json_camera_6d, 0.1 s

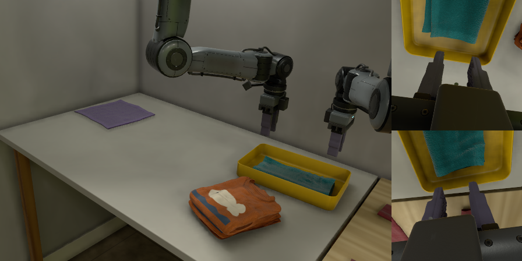R 408 54 1072, -6 91 40, 57 -30 76, 34. L 234 -4 1179, -6 91 40, -57 30 -77, 36. Base. Camera 612, 6 -91 -40
{"right": {"position": [0.408, 0.054, 1.072], "rotation": [-0.817, -0.276, 0.507, 0.574, -0.296, 0.763], "gripper": 0.034}, "left": {"position": [0.234, -0.004, 1.179], "rotation": [0.819, 0.274, -0.504, -0.571, 0.298, -0.765], "gripper": 0.036}, "base": [0.000, 0.000, 0.000]}

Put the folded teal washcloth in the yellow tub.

{"right": {"position": [0.409, 0.054, 1.072], "rotation": [-0.817, -0.276, 0.506, 0.574, -0.296, 0.764], "gripper": 0.034}, "left": {"position": [0.235, -0.003, 1.182], "rotation": [0.819, 0.274, -0.504, -0.571, 0.297, -0.766], "gripper": 0.036}, "base": [0.000, 0.000, 0.000]}
